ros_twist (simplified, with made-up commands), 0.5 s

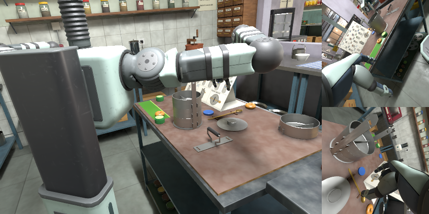R 454 -404 980, 19 -14 -97, 61 79 1, 41, tips 13 2 105, 13 76 105, 6 36 62, -8 34 55. L 434 304 974, 1 -1 -100, -38 93 -1, 81, tips 13 10 103, 20 -89 104, 5 -89 105, -8 -34 56. Base. Camera -484 -423 1268, 88 30 -37, 29 -95 -9

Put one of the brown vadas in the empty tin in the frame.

right_twist: {linear: {x: 0.005, y: 0.008, z: 0.001}, angular: {x: -0.01, y: 0.01, z: 0.00}}
right_gripper: {position: 0.041}
right_thumb: {thumb_x: 0.000, thumb_y: 0.000, thumb_z: 0.000}
right_index: {index_x: 0.000, index_y: 0.000, index_z: 0.000}
right_middle: {middle_x: 0.000, middle_y: 0.000, middle_z: 0.000}
right_ring: {ring_x: 0.000, ring_y: 0.000, ring_z: 0.000}
left_twist: {linear: {x: 0.005, y: 0.008, z: -0.005}, angular: {x: -0.01, y: 0.01, z: 0.00}}
left_gripper: {position: 0.081}
left_thumb: {thumb_x: 0.000, thumb_y: 0.000, thumb_z: 0.000}
left_index: {index_x: 0.000, index_y: 0.000, index_z: 0.000}
left_middle: {middle_x: 0.000, middle_y: 0.000, middle_z: 0.000}
left_ring: {ring_x: 0.000, ring_y: 0.000, ring_z: 0.000}
cmd_vel: {linear: {x: 0.109, y: 0.101}, angular: {z: 0.318}}
